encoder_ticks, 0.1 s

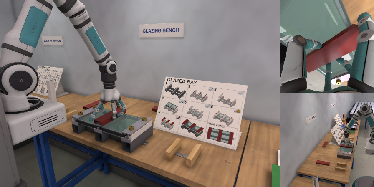R joints 12 20 130 -1 30 78, 442 -84 103, -1 0 -100, 0 -100 0, 59, tips 0 -38 139, 105 -34 135, 19 32 140, -19 32 140, -106 -37 134. Torso joints 753. Base. Camera -270 -730 512, 80 52 -30, 54 -84 -2
2188,2279,3529,2040,2390,2938,59,0,-38,139,105,-34,135,19,32,140,-19,32,140,-106,-37,134,753,0,0,2048

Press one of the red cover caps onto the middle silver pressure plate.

2187,2243,3510,2039,2446,2899,71,0,-46,148,109,-36,132,25,36,147,-23,36,146,-110,-37,131,753,0,0,2048
